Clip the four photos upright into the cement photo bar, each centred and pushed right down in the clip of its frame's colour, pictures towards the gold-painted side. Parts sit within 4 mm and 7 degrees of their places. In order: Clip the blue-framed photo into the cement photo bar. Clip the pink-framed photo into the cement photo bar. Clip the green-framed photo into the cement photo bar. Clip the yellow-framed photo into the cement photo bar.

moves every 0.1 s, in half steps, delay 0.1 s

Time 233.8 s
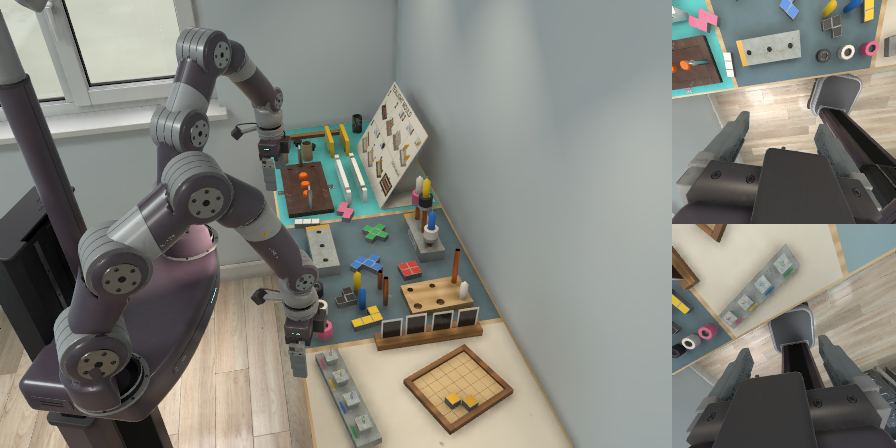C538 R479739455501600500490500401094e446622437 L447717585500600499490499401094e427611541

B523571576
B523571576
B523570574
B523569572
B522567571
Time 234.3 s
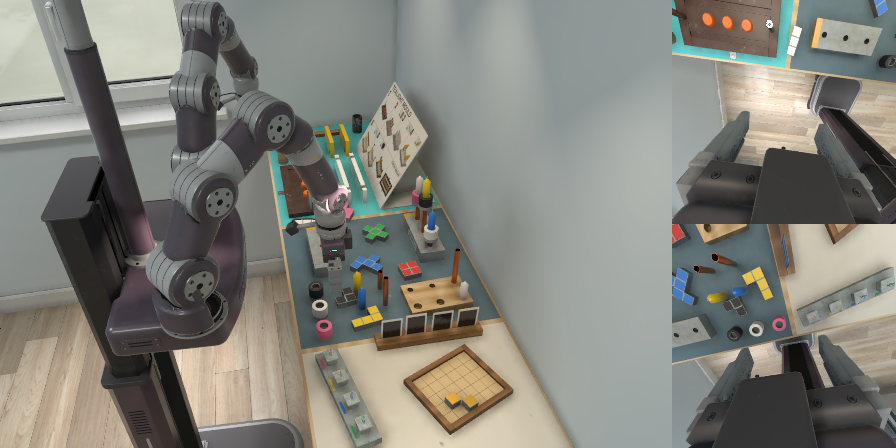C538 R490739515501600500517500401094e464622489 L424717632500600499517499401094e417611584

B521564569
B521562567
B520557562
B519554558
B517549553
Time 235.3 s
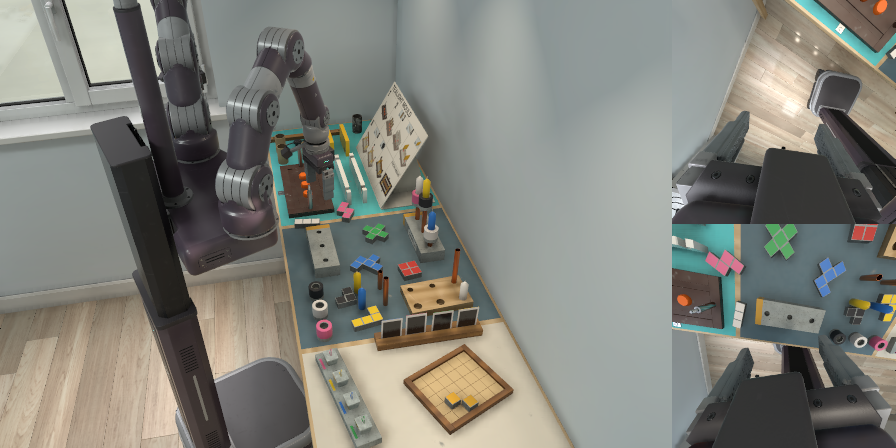C538 R478739598501600500552500415094e463622565 L374717683500600499552499415094e385610635

B505513513
B502506507
hold
hold
hold
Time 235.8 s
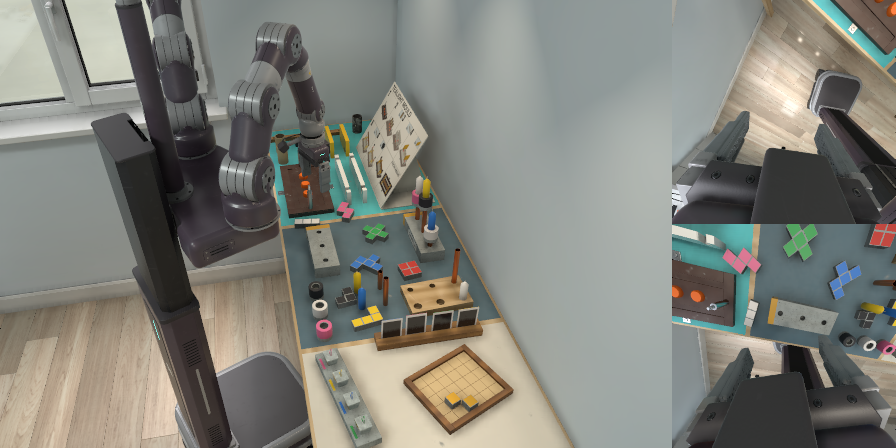C538 R476739603501600500554500416094e462622570 L370716685500600499554499416094e382610638

hold
hold
hold
hold
hold
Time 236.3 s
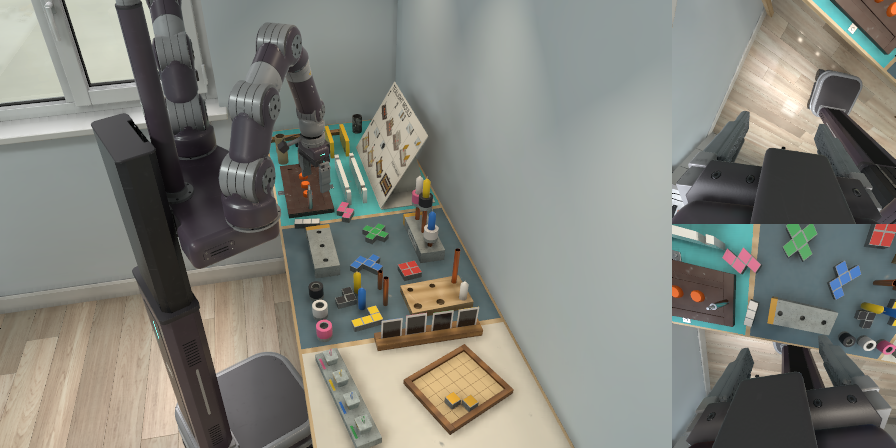C538 R476739604501600500554500416094e462622570 L370716686500600499554499416094e382611638

hold
E491501
E473504
E446507
E417511
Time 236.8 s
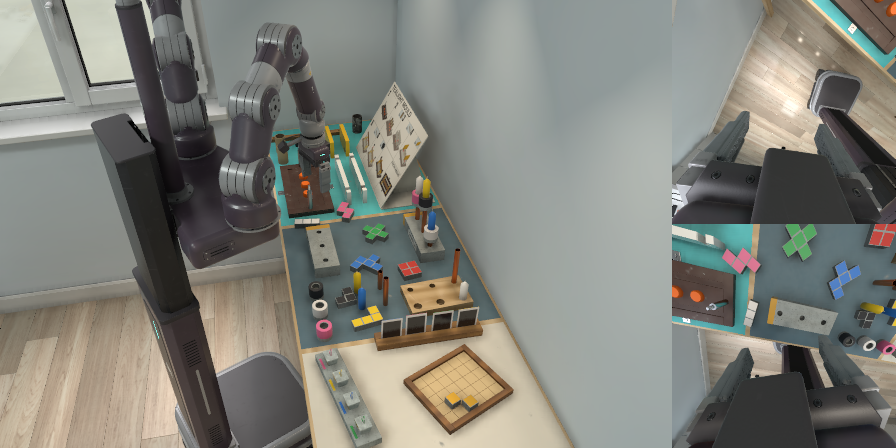C538 R476739603501600500554500416094e462622570 L370716685500600499554499416094e382611638

E389515
E364518
E346520
E332522
E323524
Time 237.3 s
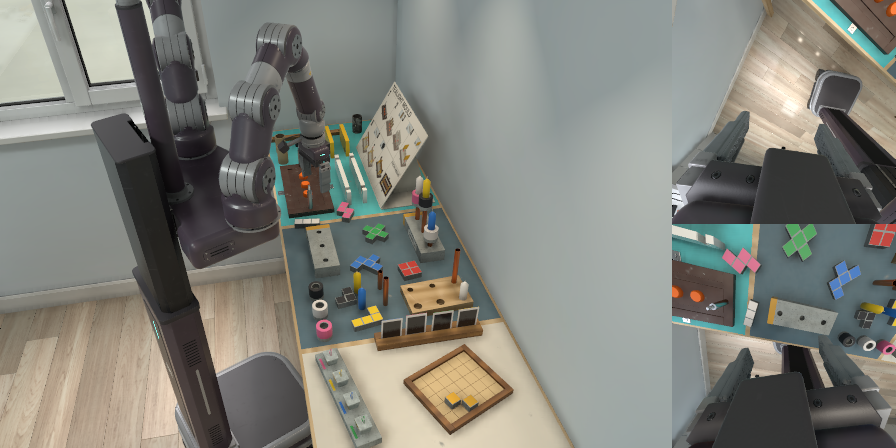C538 R476739603501600500554500416094e462622570 L370716685500600499554499416094e382610638

E321524
E326523
E337522
E355519
E377516
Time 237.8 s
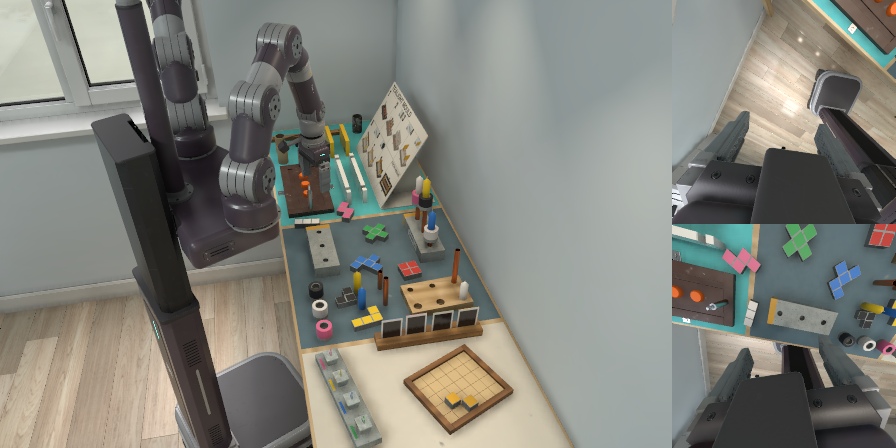C538 R476739603501600500554500416094e462622570 L370716685500600499554499416094e382610638

E403513
E434509
hold
hold
hold
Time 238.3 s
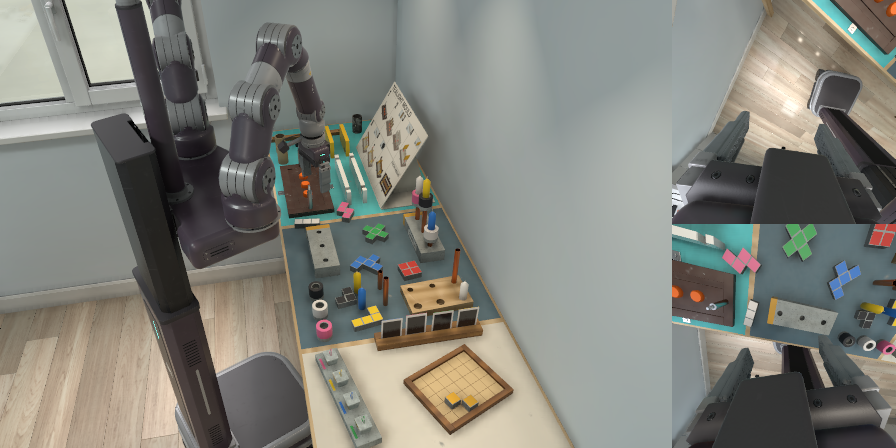C538 R476739603501600500554500416094e462622570 L370716685500600499554499416094e382611638

hold
hold
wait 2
R508500482500502500500
R518502462500504500500
R530506435500508500500
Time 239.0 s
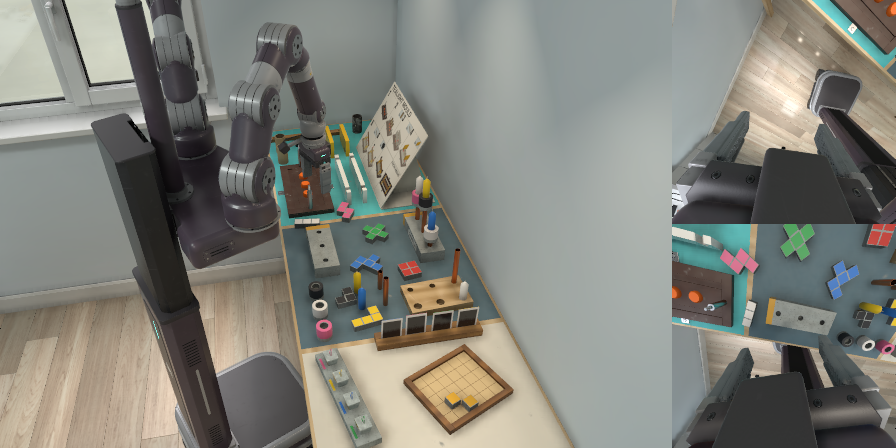C538 R478739600501600500553500415094e463622568 L370716685500600499554499416094e382611638

R539508414500510500500
R545508401500510500500
R547508400500510500460
R548510397499512498460
R548510397499512498462
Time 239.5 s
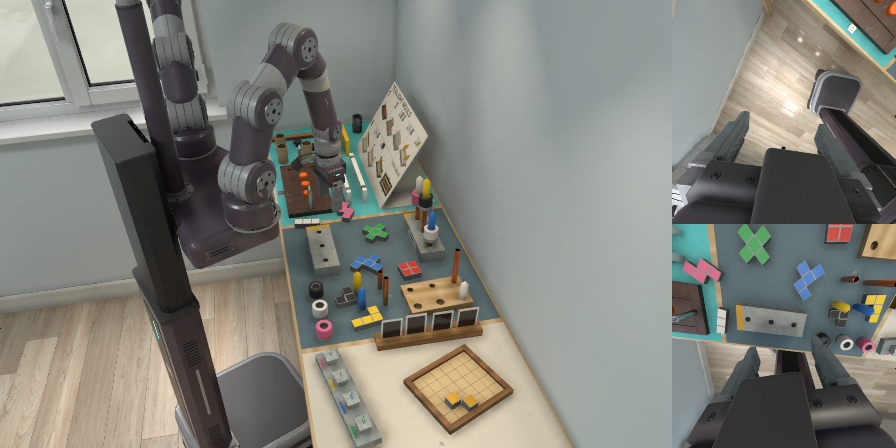C538 R489742576500600501545501411054e473620557 L370716685500600499554499416094e382611638

R548508397497512499500
R548510397498512501500
R550510396500512500500
R549510395499512498500
R549510395497512499500
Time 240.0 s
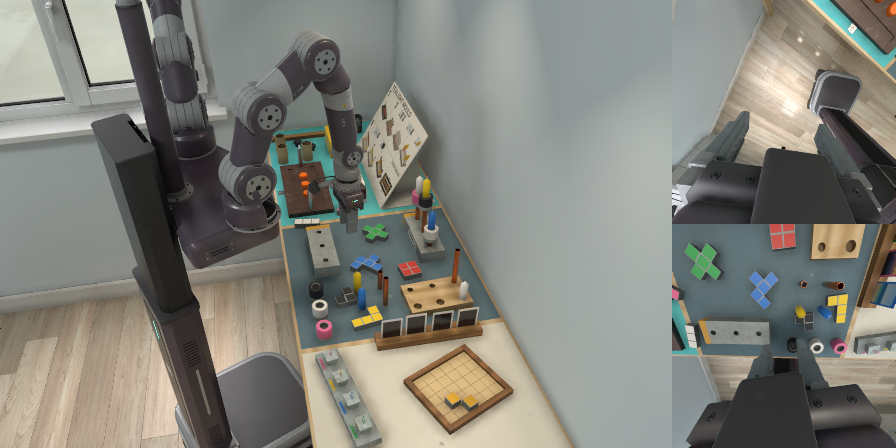C538 R501744551500600501535501406036e485620542 L370716685500600499554499416094e382611639

R548510397497510499500
R549510399499510498500
R548510397499512498500
R549512395497512499500
R546518398497512499500
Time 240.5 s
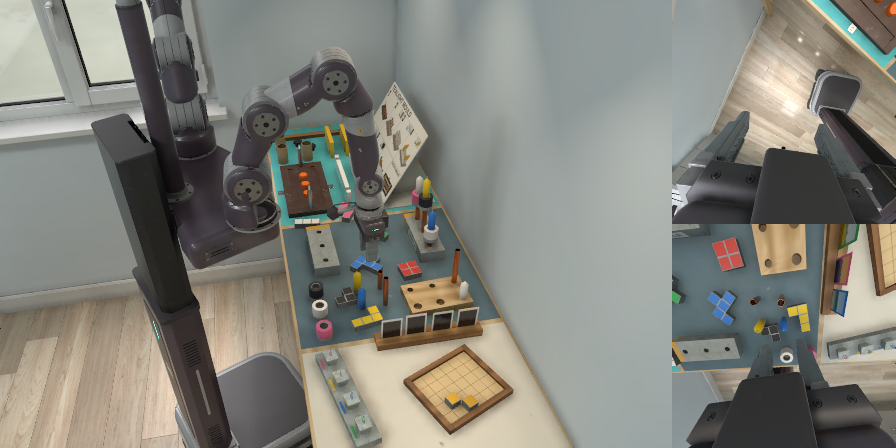C538 R512747527500600501527501404036e492623527 L370716685501600499554499416094e382611639

R544534407497512499500
R537552422497510499500
R524562445497508499500
R515560469499506498500
R507548484
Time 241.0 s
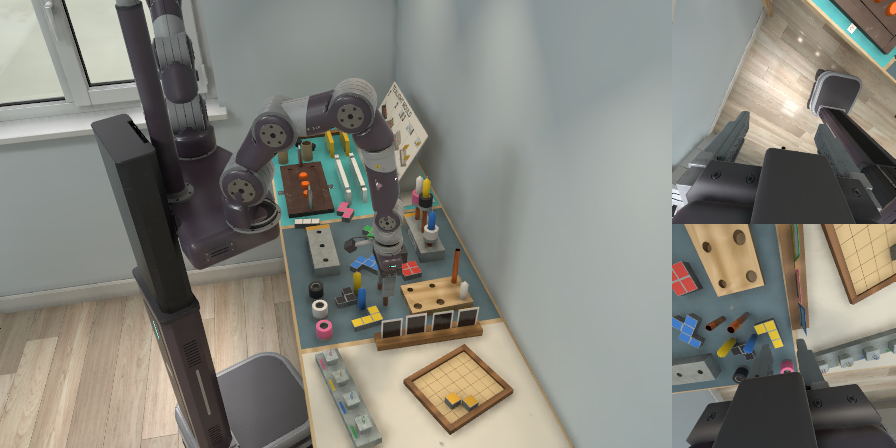C538 R521760508500600501517501402036e503636511 L370716685500600499554499416094e382611638

R501532493
R499516498
hold
hold
hold
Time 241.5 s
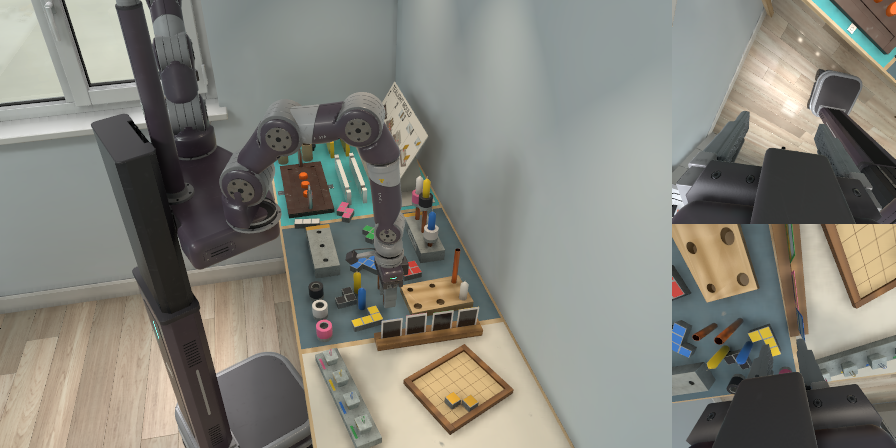C538 R521765507500600500517500401036e506640510 L370716685500600499554499416094e382611638

R505504484
R507514468
R507534464
R505550468500502500495
R503554480
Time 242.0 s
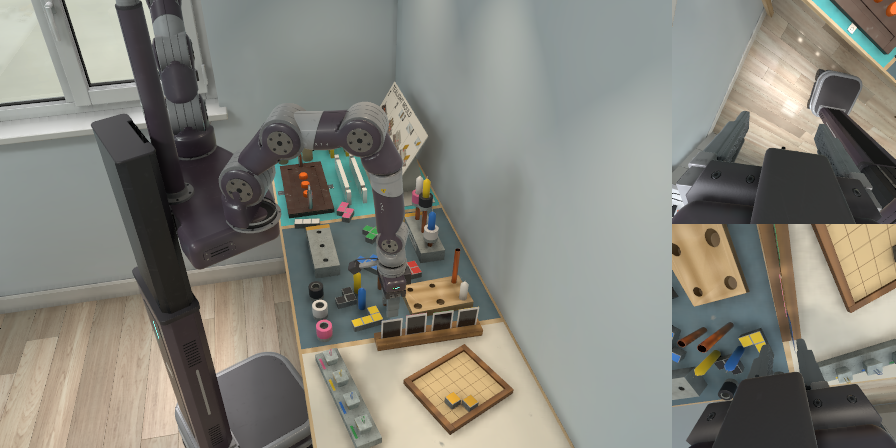C538 R523771501500600500517500401031e508646505 L370716685500600499554499416094e382611638

R501548493498500501495
R499534498
R498522501500500500495
hold
R497502499499500498495
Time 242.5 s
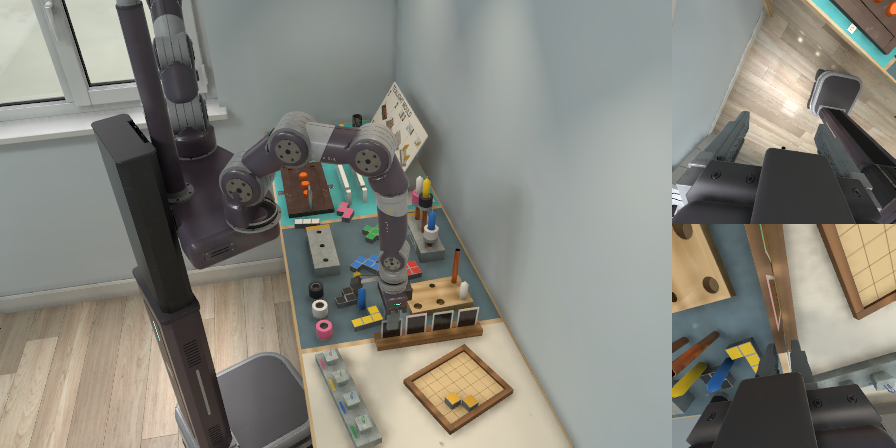C538 R523779500499600500517500401021e511654504 L370716685500600499554499416094e382611638

hold
R500498500500500500495
R500498500
R499500498500500500497
hold
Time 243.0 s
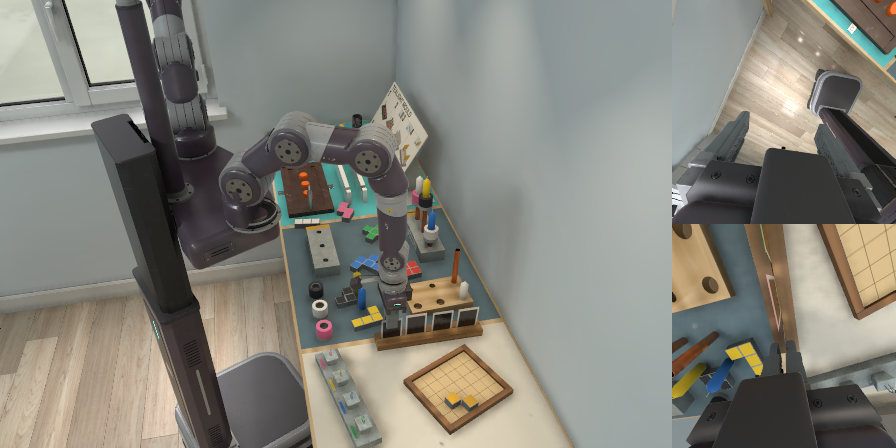C538 R523779500500600500517500401006e511654504 L370716685500600499554499416094e382611638

R499498498500500500497
hold
hold
hold
hold
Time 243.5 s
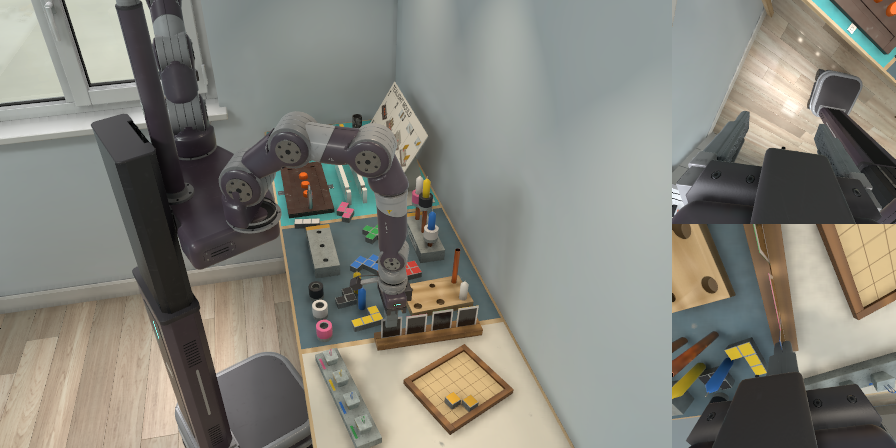C538 R523779500500600500517500401000e511654504 L370716685500600499554499416094e382611638

hold
hold
hold
R497498499500500500513
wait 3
R500504500
R503510501
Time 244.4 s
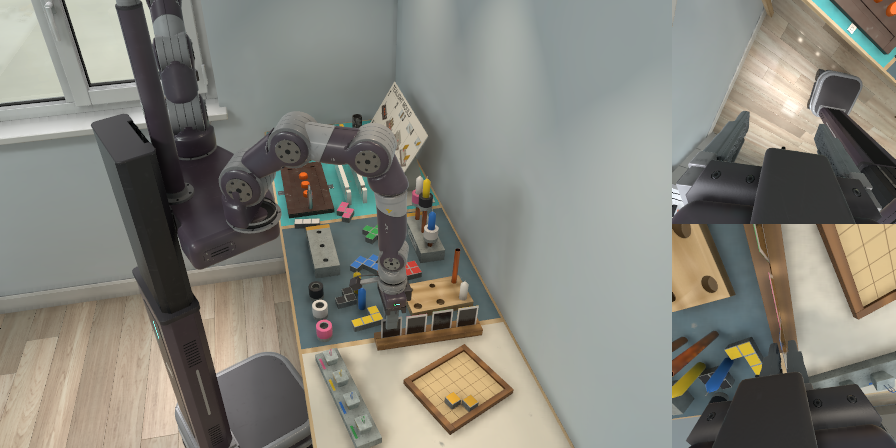C538 R523779500500600500517500401013e511654504 L370716685500600499554499416094e382611638

R504514500
R504510500
R502506499
hold
hold
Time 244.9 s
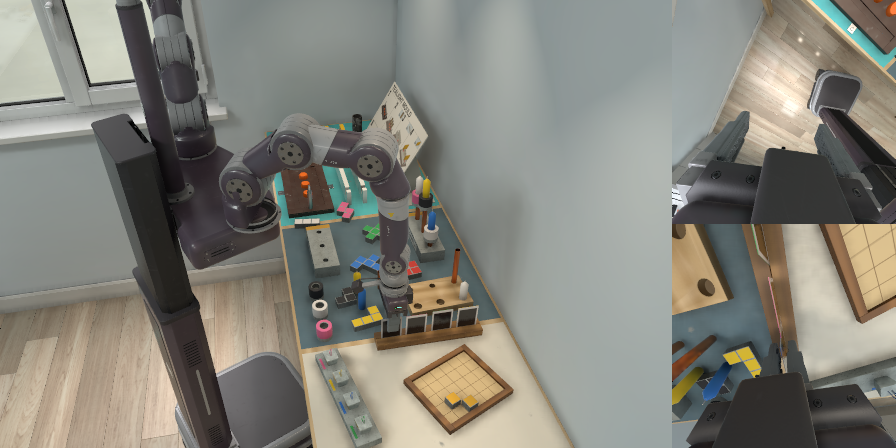C538 R524782500500600500517500401013e512656504 L370716685500600499554499416094e382611638

R497498499502500499496
hold
R499498498500500500497
hold
R500500500500500500497
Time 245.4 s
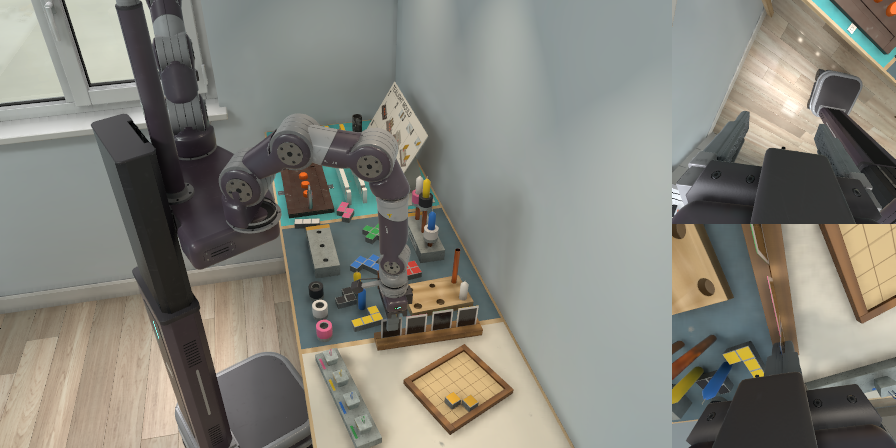C538 R524782500500600500517500401005e512656503 L370716685500600499554499416094e382611638

hold
hold
R500500500500500500505
hold
hold
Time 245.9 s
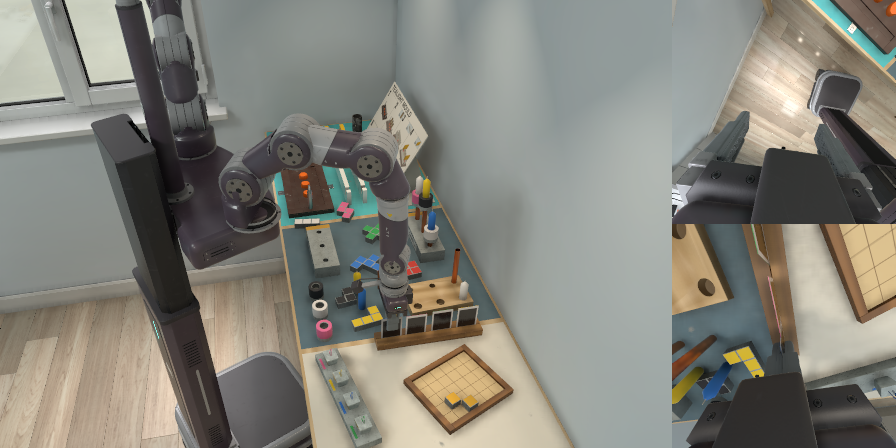C538 R524782500500600500517500401004e512656503 L370716685500600499554499416094e382611638

hold
hold
R499486498
R499468498
R499442498
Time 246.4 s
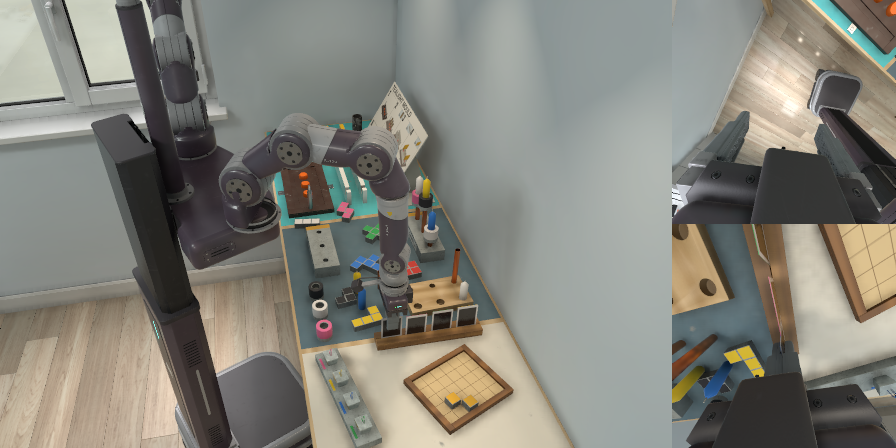C538 R524779500500600500517500401004e511654504 L370716685500600499554499416094e382611638

R497420499500496500500
R496404497500478500500
R496396493500458500500
R488400479501442502500
R479408463501436502500
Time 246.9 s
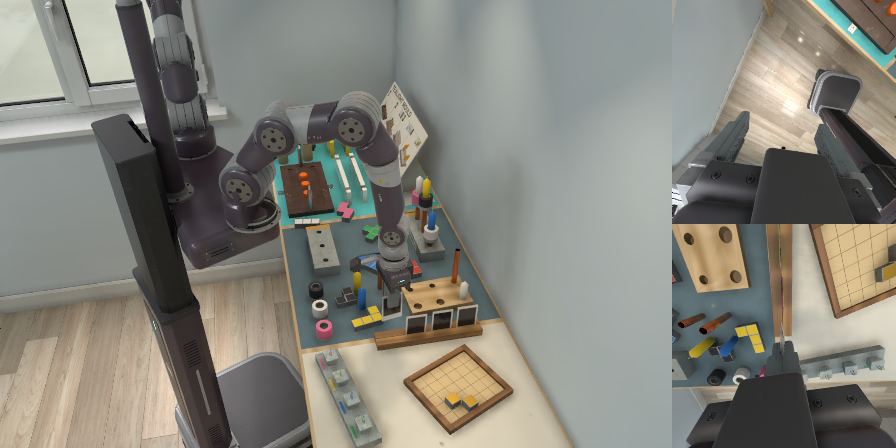C538 R523755498501600500542499409004e500633505 L370716685500600499554499416094e382611638

R468426442501434502500
R460446424501432502500
R454470414501432502500
R451488408500432500500
R449498405500432500500
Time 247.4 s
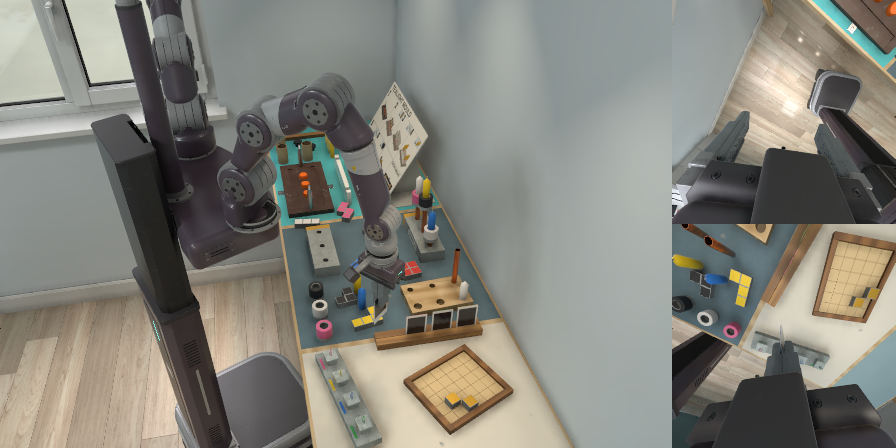C538 R512743479500600501586500448004e488623494 L370716685500600499554499416094e382611638

R448500403497432499500
R448502403497432499500
R451508408498432501500
R454532418498432501500
R465558433497434499500
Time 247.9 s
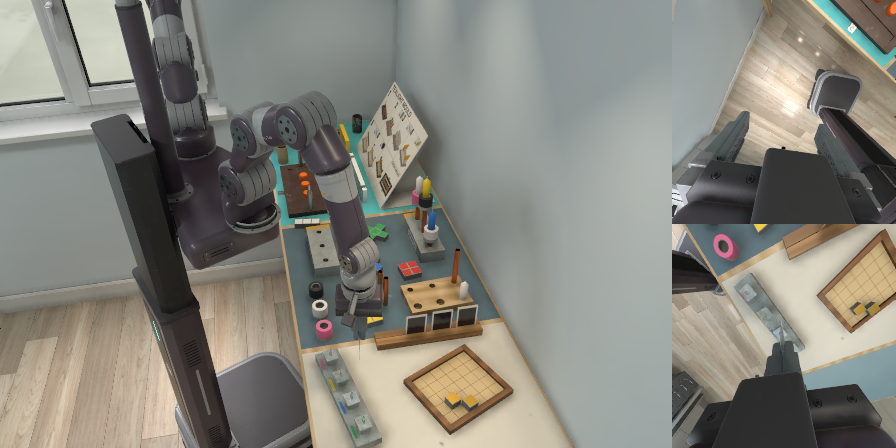C538 R499746456500600501600500506004e480626479 L370716685501600499554499416094e382611638

R476574456497444499500
R487572477498460501500
R493558492498476501500
R498536497
R500516500
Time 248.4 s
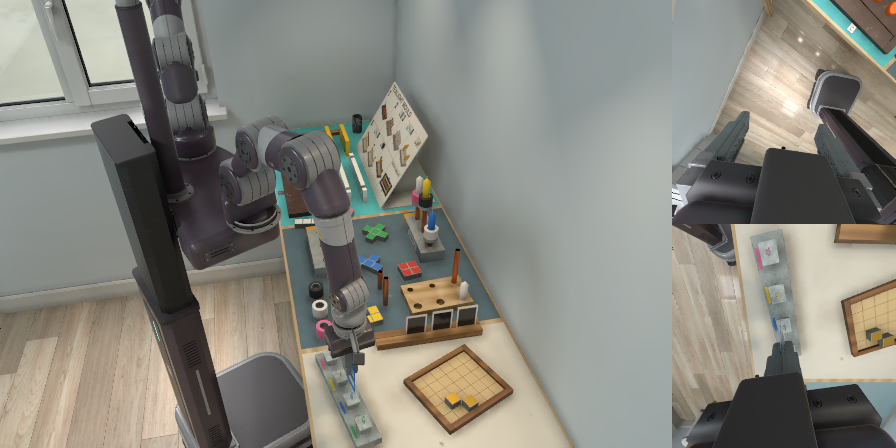C538 R496761450500600500593500536004e482639470 L370716685500600499554499416094e382611638

hold
hold
R498500501
R500502500
R501506497
R502510495
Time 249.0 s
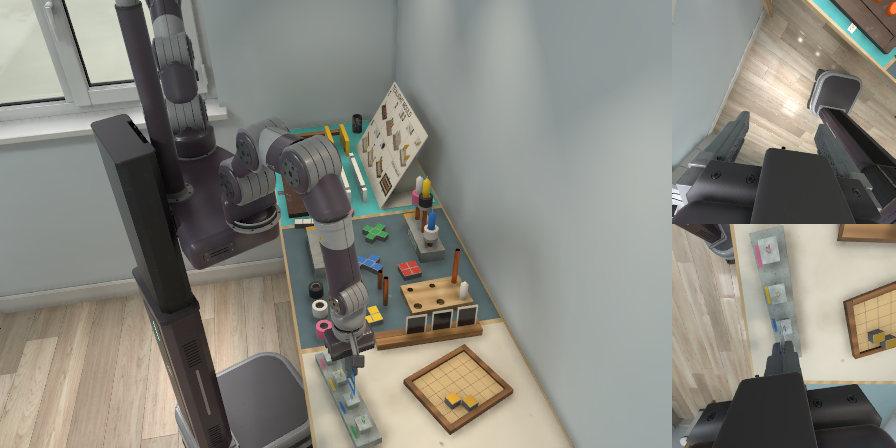C538 R496762450500600500593500536004e482640469 L370716685500600499554499416094e382611638

R501514493
R500518496
R499520498
R500522500
R500522500
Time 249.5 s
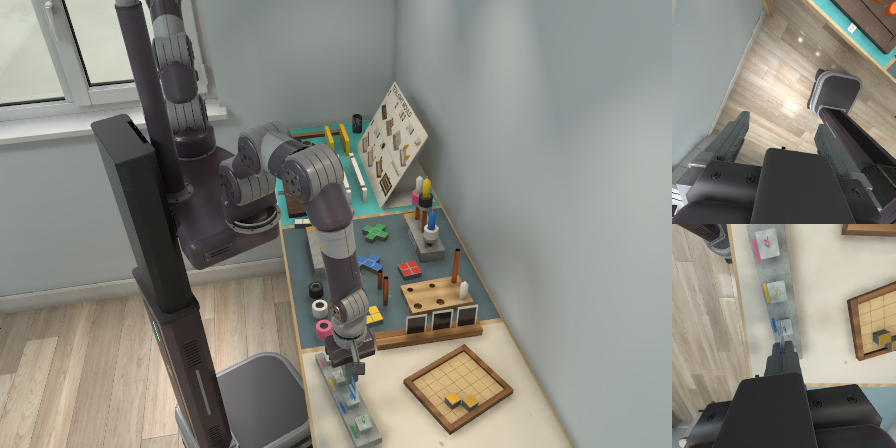C538 R496767449500600500593500536004e484645467 L370716685500600499554499416094e382611638

R501520502
R499518503
R500514500
hold
hold
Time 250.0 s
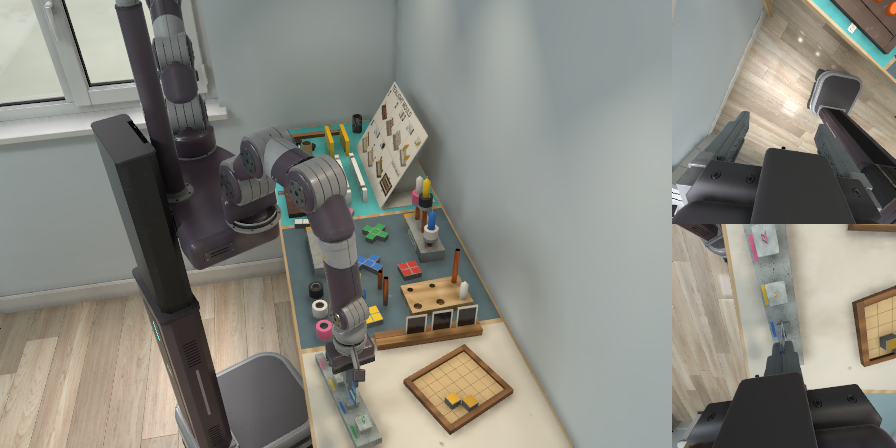C538 R496771449500600500593500536004e485648466 L370716685500600499554499416094e382611638

hold
hold
hold
R501500497500500500520
hold
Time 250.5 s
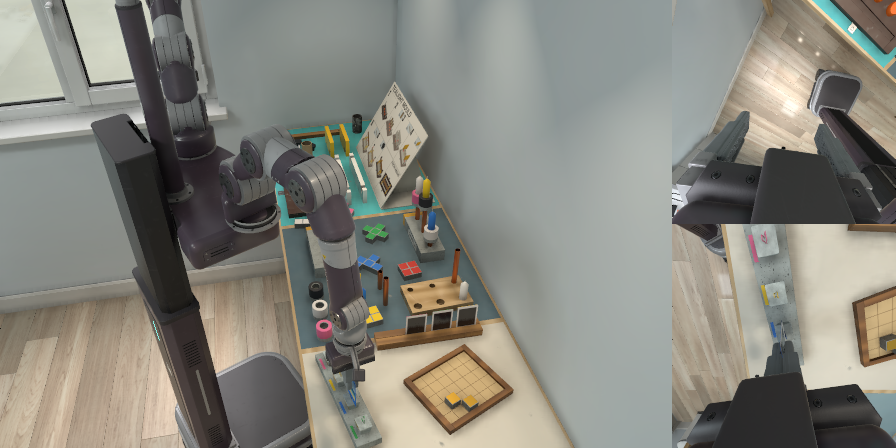C538 R496771449500600500593500536004e485648466 L370716685500600499554499416094e382611638

hold
hold
hold
hold
hold
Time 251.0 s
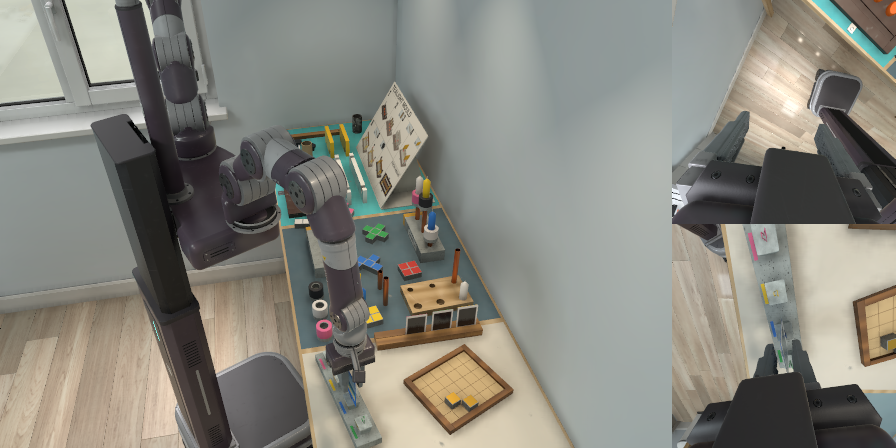C538 R496772448500600500593500536024e484648466 L370716685500600499554499416094e382611638

hold
R499498503
hold
hold
hold
R500482500
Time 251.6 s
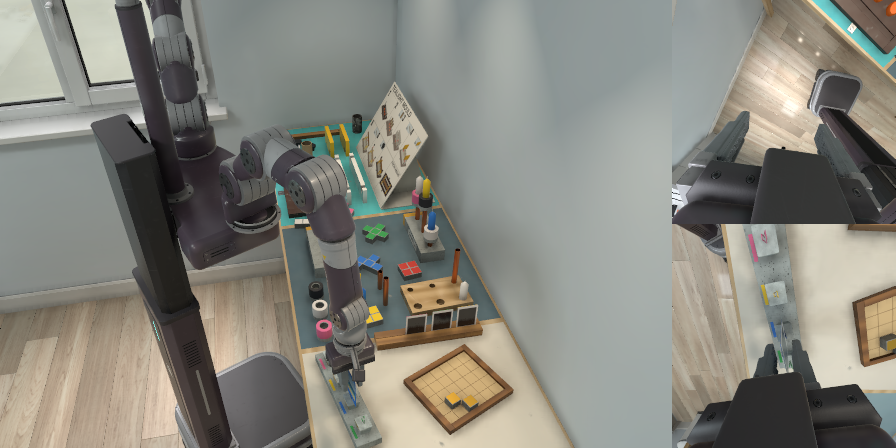C538 R496771449500600500593500536024e484648466 L370716685500600499554499416094e382611638

R501462502500502500500
R505436504500510500500
R511422515500522500500
R526432538500540500500
R540456563501554502512
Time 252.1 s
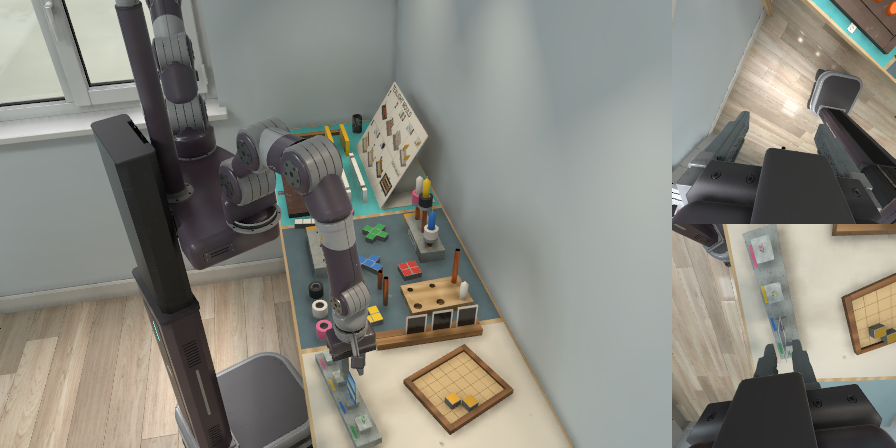C538 R498758451500600499597500526024e483635473 L370716685500600499554499416094e382611638

R549478576501562502500
R553490578503564501500
R554498580502562499500
R554500580500562500500
R551500579500562500500
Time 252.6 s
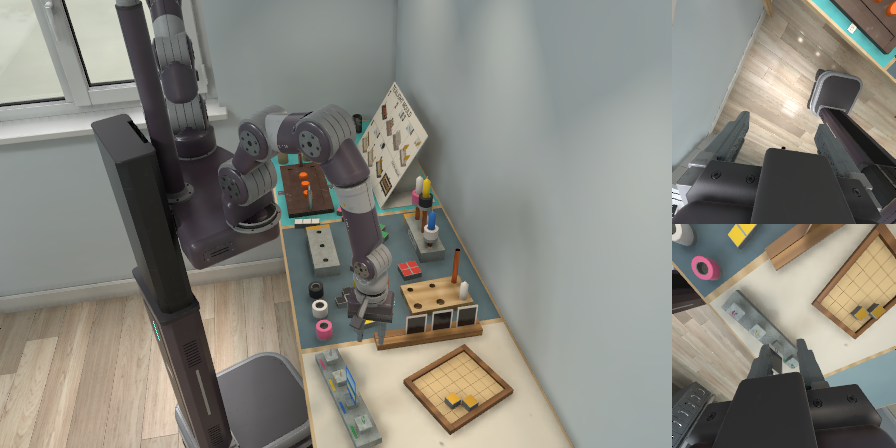C538 R511754470500600499596500472036e492632487 L370716685500600499554499416094e382611638

R554498580502564499500
R554500580502564499500
R554500580500562500500
R554500580501562502500
R554502580502564499500
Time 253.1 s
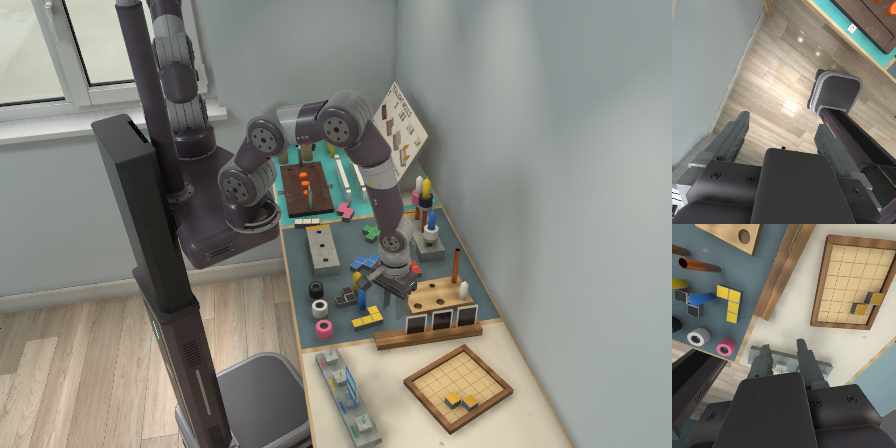C538 R524754488500600499570499429036e499633499 L370716685500600499554499416094e382611638

R553512578502564499500
R547522572502560499500
R537536557502548499500
R527544540502534499500
R514540522502518499500
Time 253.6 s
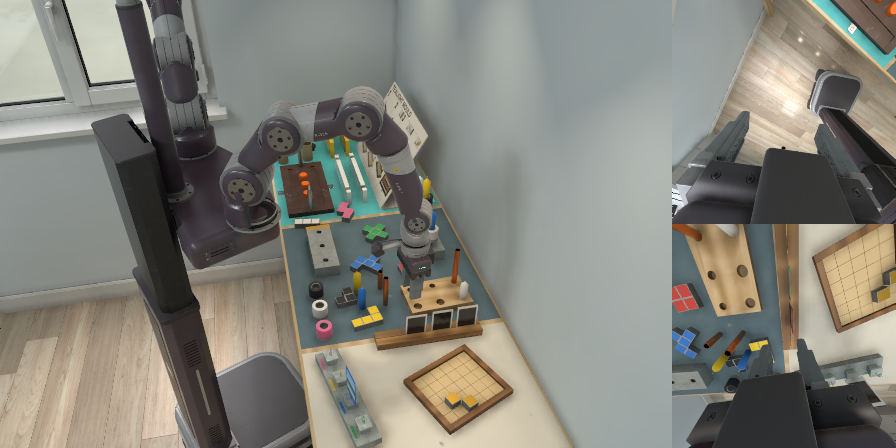C538 R537759508500600500522500402036e508641513 L370716685500600499554499416094e382611638

R505530509
R500516500
hold
hold
hold
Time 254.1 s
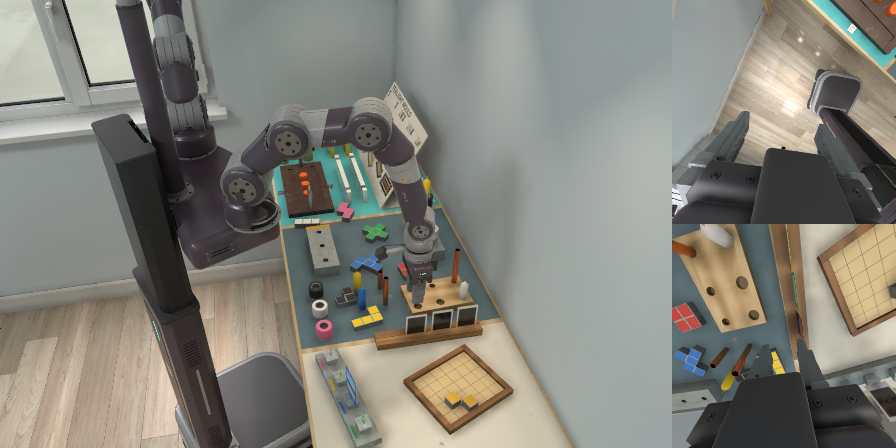C538 R539764509500600500517500401036e510644513 L370716685500600499554499416094e382611638

hold
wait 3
R499504487500502500500
R502514476
R504530466500502500500
R505542463500502500495
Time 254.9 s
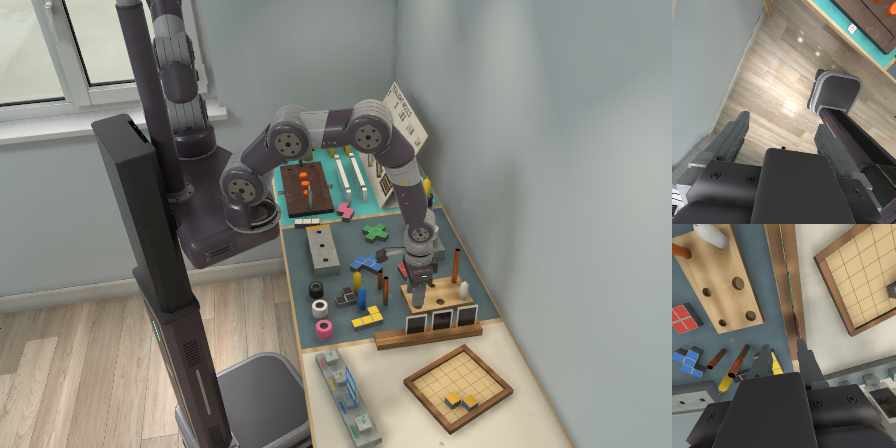C538 R539766507500600500516500401036e510645511 L370716685500600499554499416094e382611638

R502550471
R499552487499500498495
R498544497
R498536501500500500495
R500524500500500500500
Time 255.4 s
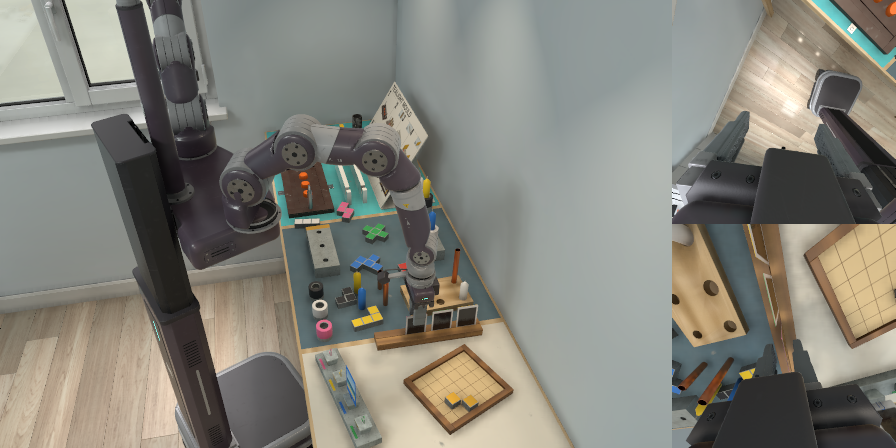C538 R540779502500600500516500401021e514658507 L370716685500600499554499416094e382611638

R499514498500500500495
R499506498
R497500499499500498496
hold
R499498498500500500497
